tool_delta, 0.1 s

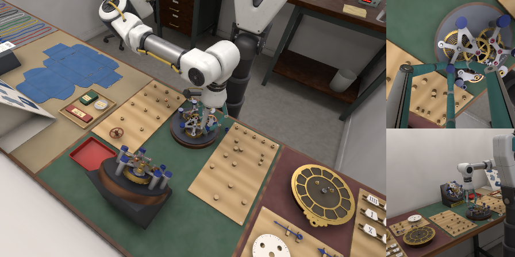R 98 611 474, 1 100 0, 43 0 90, 17, tips 0 -15 200, 12 7 200, -14 8 200. Camera 1547, 6 79 61, 100 -8 0

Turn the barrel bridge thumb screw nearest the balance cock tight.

R500500500500500500487t500521491i474485487m526485487
